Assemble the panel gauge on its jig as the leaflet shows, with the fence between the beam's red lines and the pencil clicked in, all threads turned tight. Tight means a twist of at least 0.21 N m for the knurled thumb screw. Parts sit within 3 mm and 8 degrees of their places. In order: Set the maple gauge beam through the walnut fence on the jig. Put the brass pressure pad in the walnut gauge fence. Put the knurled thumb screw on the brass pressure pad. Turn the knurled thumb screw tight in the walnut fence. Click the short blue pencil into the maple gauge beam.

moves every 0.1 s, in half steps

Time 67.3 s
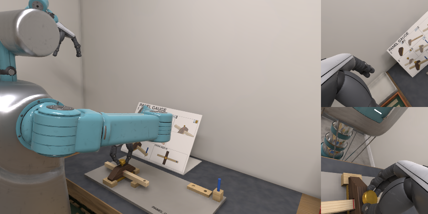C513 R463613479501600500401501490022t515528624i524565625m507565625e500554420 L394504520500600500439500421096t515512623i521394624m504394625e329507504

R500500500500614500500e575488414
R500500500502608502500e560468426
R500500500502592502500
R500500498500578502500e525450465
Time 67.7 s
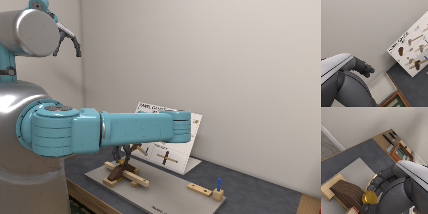C513 R463613479501600500419501559022t515528624i524565625m507565625e512548405 L394504520500600500439500421096t515512623i521394624m504394625e329508504

R500500500500570502500
R498500500502564500500
R498500498500560500500e498454502
R498500498500558502500
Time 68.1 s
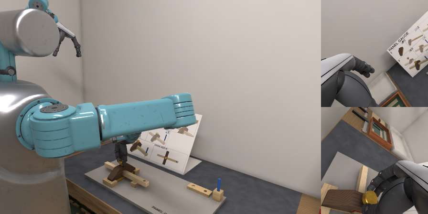C513 R463613479501600500454501589022t514528624i524565625m507565625e514537404 L394504520500600500439500421096t515512623i521394624m504394625e329507504

R498502500500560502500
R498502500500574500500t503513497
R500500502500592500500e487538524
R498500502500606500500
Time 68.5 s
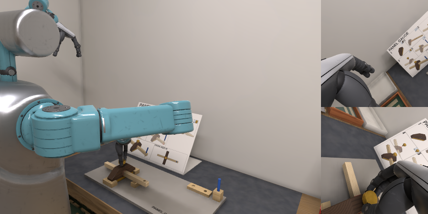C513 R463613479500600499502501600022t515528624i524565625m507565625e513542405 L394504520500600500439500421096t515512623i521394624m504394625e329508504

R498500502500612500500e458532561
R500502502500612500500
R500502502500614498500e434532572
R500502500498614498500
